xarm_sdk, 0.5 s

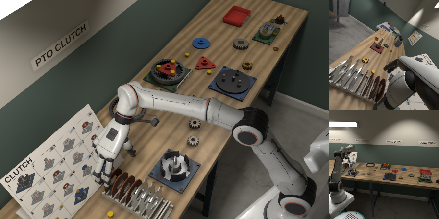R 540 443 144, -5 0 -100, -25 97 1, 136, tips 21 -14 176, 34 147 177, 9 147 178, -14 57 94, -30 56 84. Base. Camera -159 778 1275, 53 -42 -73, -62 -78 0
arm.set_servo_cartesian([539.8, 443.2, 144.0, 179.4, -2.5, -165.6])
arm.set_gripper_position(850)
arm.move_thumb(21.0, -14.1, 175.7)
arm.move_index(33.6, 146.6, 177.5)
arm.move_middle(8.8, 147.1, 178.0)
arm.move_ring(-13.9, 57.0, 94.1)
arm.move_little(-30.0, 55.5, 84.1)
base.move(0.0, 0.0, 0.0)

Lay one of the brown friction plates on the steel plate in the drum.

arm.set_servo_cartesian([543.2, 463.4, 138.7, 178.9, -0.6, -160.3])
arm.move_thumb(21.1, -13.2, 175.4)
arm.move_index(33.6, 146.3, 178.3)
arm.move_middle(8.8, 147.2, 178.0)
arm.move_ring(-14.1, 57.3, 93.8)
arm.move_little(-29.7, 55.5, 84.1)
base.move(0.0, -0.1, 0.0)
